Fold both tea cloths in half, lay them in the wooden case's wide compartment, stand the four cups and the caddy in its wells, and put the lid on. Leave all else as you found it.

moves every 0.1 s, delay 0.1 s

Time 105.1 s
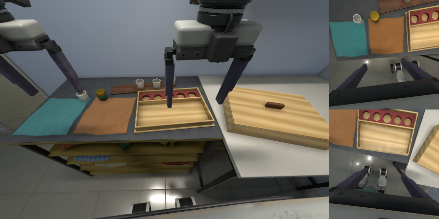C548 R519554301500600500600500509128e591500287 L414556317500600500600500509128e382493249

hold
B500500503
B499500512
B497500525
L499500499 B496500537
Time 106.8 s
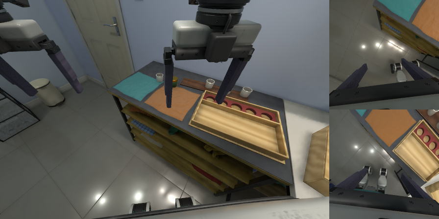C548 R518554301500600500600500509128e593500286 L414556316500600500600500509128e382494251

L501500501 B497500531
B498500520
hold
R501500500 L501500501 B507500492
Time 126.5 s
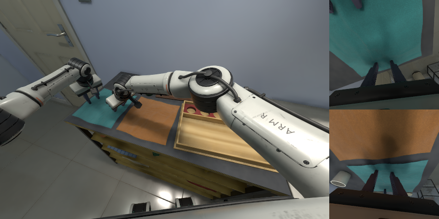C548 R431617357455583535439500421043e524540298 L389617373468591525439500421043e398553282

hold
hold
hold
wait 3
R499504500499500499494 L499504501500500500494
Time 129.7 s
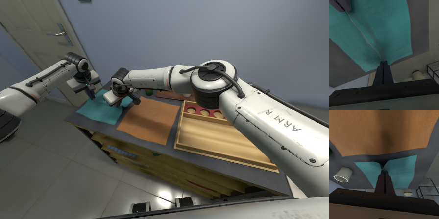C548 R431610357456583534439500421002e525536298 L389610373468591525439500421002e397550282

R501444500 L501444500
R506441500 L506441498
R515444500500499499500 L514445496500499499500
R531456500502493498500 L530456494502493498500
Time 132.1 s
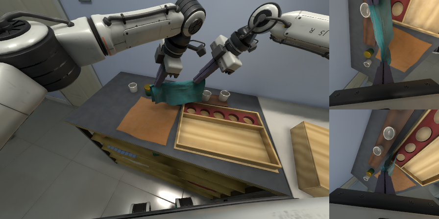C548 R534573356455586524515534407002e612522282 L490573349467590528515534407002e448520292

hold
hold
hold
B500500498
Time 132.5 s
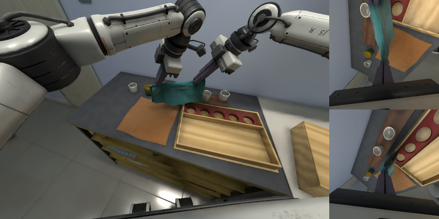C548 R534573356455586524515534407002e612522282 L490573349467590528515534407002e448520292

B500500488
B500500472
R502500500 L502499499 B500500456
L502499499500500501500 B500500445
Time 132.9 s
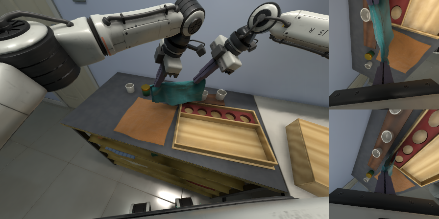C548 R534573356455586524515534407002e612522282 L490573349467590528515534407002e448520292

R502500499 L501500500 B500500437
B500500434
L501500500 B500500435
B500500440
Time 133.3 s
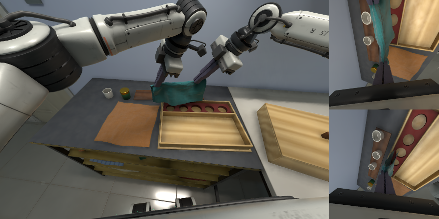C548 R534573356455586524515534407002e614523279 L490573349466590528515534407002e451520293

B500500449
L499500500 B500500462
R499500501 L498500500 B500500477
R498500501
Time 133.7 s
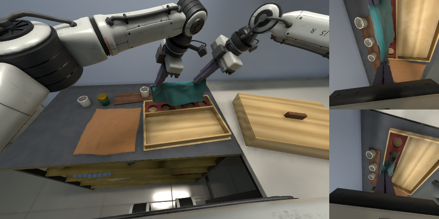C548 R534573356455586524515534407002e612523282 L490573349466590528515534407002e449520292

L498500500
R499500500
hold
hold
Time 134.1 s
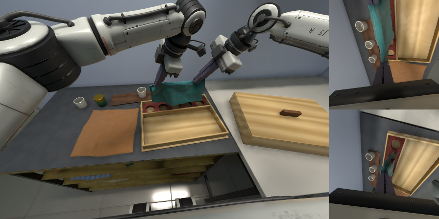C548 R534573356455586524515534407002e612522282 L490573349466590528515534407002e448520292

hold
hold
hold
hold
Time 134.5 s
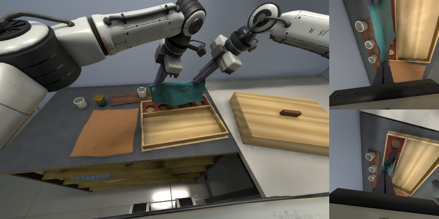C548 R534573356455586524516534407002e612522282 L490573349466590528515534407002e448520292

hold
hold
hold
hold
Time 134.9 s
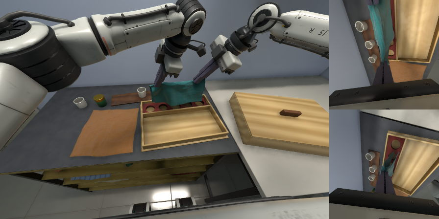C548 R534573356455586524515534407002e612522282 L490573349466590528515534407002e448520292

hold
hold
hold
R501511501 L500511501
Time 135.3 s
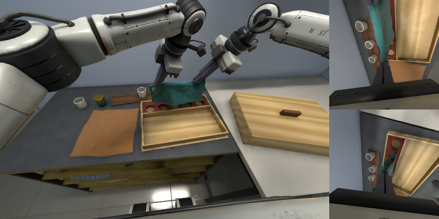C548 R534573356455586524515534407002e612522282 L490573349466590528515534407002e448520292

R502522501 L501523501
R503527495500501500500 L502528495
R505525485 L503526485
R506518474 L504518474e491504502
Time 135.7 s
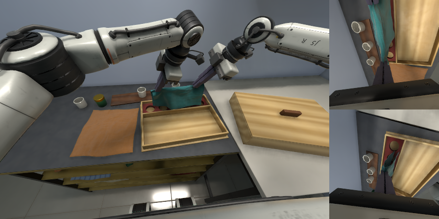C549 R534580355455586524515534407002e613525281 L490581348466590528515534407002e447524293

R506512467 L505511468e492494500
R506511465 L506510466e493494499
R506513467 L506513466e497494499
R505517469 L505518468e500494499
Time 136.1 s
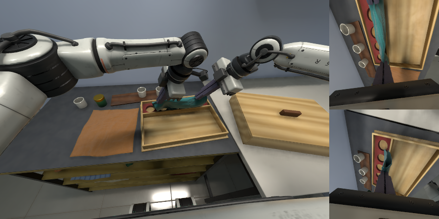C548 R537588340455586525515535407002e623529270 L493588334467590529515535407002e443523294

R505521471 L504521471
R505523472 L504523472
R505523472 L505523471
R505522471 L505522471
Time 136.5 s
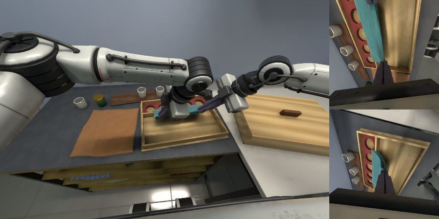C548 R539597327455586525515534407002e628533262 L495598320466590528515535407002e444526294

R505522472 L504521473
R503521479 L503521480
R502520488 L502520488
R501520496 L501520495
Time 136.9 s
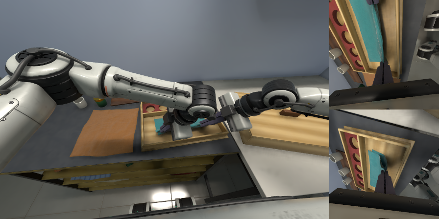C548 R541606318455586525515535407002e630536256 L496606311466590528515535407002e445530294

R500518500500500500517 L500518500500500500517e504506500
R500511501 L500511501
L500503501
L500501500
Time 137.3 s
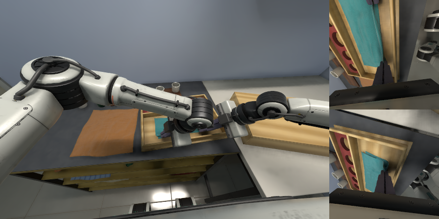C548 R541613317455586525515534407016e630537257 L496613309466590528515534407014e447533294

hold
hold
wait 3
R501489497 L500488497
R501475494 L500474493
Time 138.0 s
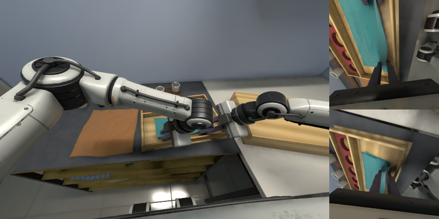C548 R541613317455586525515534407019e630537257 L496613310466590528515534407019e447533294

R499463494 L499462494
R495458497499500500503e500488501 L495457498500500500503e493463495
R482464501498500498500 L481464502498501499500e477464495
R466475504496501497507 L466476506496502497507
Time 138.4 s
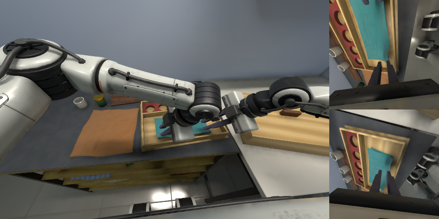C548 R540598315456586525515534407019e631534254 L496598308467590528515535407019e444523293

R452489506494502496500 L451491508494502495500
R443499506494503495504 L443499508494503494509
R440502505494503495500e444481560 L440503508494503494500
R440502505495503495504e437483552 L440503508494502494504
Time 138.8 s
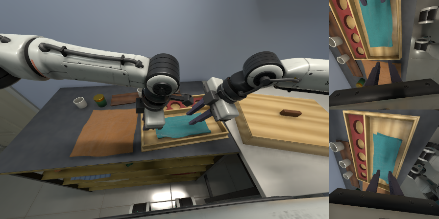C548 R521592317462590519514526404030e617526277 L476592311474594523513527405029e419519290

R440502505495503495500e435487543 L440502508494502494500
R439502505494503495503e431491535 L440502508494503494504
R440502505494502495500e430495527 L440502508494503495500
R440502504495502495504e430498519 L440502508494503495504
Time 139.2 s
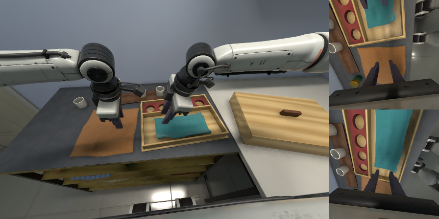C548 R491593320472595511510514402037e579519300 L446593315486598513511515402037e385525272

R440502504495503496500e429502512 L440502509494503494500
R440504505494503496504e428506505 L441503508494503494504
R446511505494502495500 L446510507494503494500
R454520504495502496500 L454520506494503495500
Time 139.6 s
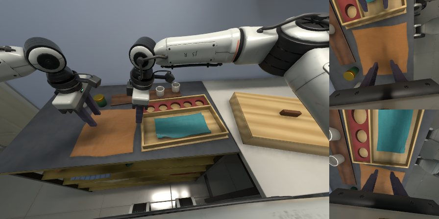C548 R467594322479598503507505400045e555520304 L422594318495600506508506400045e374528260

R467532503498502498500 L467532505
R480540503 L479539503499501500500e497511496
R491536502 L490535502e499508499
R497527501 L497527501
